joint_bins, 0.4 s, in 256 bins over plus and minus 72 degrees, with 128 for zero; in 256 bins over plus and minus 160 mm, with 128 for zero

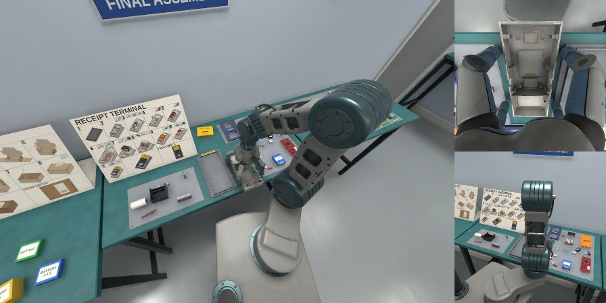R joints 25 -59 -6 146 0 40 -30, 394 53 33, 0 0 -100, 43 90 0, 151, tips 0 -85 158, 85 0 157, 0 85 157, -85 0 157. Torso joints 516. Base. Camera 13 158 676, 59 -4 -81, -6 -100 0

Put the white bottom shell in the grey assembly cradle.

128 128 130 128 128 126 128 235 128 130 128 126 128 127 128 126 127 130 128 127 128 128 128 128
